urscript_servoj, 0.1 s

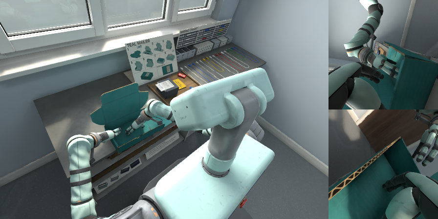R joints 39 23 -28 96 79 -86 -25, 498 -48 733, 21 1 -98, 5 100 2, 81, tips 14 -9 102, 18 86 105, 3 90 105. L joints 28 23 -8 107 95 -87 -53, 501 99 805, 47 -30 -83, 17 95 -25, 81, tips 13 9 103, 18 -86 105, 3 -88 105. Torso joints 180. Base. Camera 58 243 1537, 44 -50 -75, -63 -76 14
servoj([0.6825, 0.4052, -0.4956, 1.6742, 1.3769, -1.4928, -0.4398]) # right
rq_move(0) # right
set_thumb([0.014, -0.009, 0.102]) # right
set_index([0.018, 0.086, 0.105]) # right
set_middle([0.003, 0.090, 0.105]) # right
servoj([0.4961, 0.4050, -0.1462, 1.8617, 1.6551, -1.5270, -0.9291]) # left
rq_move(0) # left
set_thumb([0.013, 0.009, 0.103]) # left
set_index([0.018, -0.086, 0.105]) # left
set_middle([0.003, -0.088, 0.105]) # left
set_torso([0.180])
set_base([0.000, 0.000, 0.0000])

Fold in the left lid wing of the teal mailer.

servoj([0.6796, 0.3994, -0.5027, 1.6532, 1.3594, -1.4866, -0.4539]) # right
rq_move(32) # right
set_thumb([0.017, -0.006, 0.103]) # right
set_index([0.020, 0.074, 0.108]) # right
set_middle([0.004, 0.089, 0.105]) # right
servoj([0.4833, 0.4114, -0.1069, 1.8450, 1.7347, -1.4931, -0.8433]) # left
set_thumb([0.013, 0.011, 0.103]) # left
set_index([0.018, -0.089, 0.104]) # left
set_middle([0.003, -0.090, 0.105]) # left
set_torso([0.179])
